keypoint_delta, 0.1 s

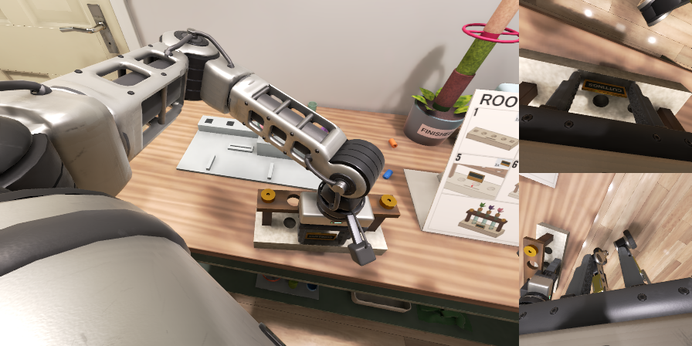R 319 252 86, 0 100 0, 51 0 -86, 36. L 124 433 208, 1 100 2, -100 1 7, 69. Base. Head 40 49. Camera 483, 0 75 66, 100 0 0

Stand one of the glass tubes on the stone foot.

R500500500 L500500500500500500500500500
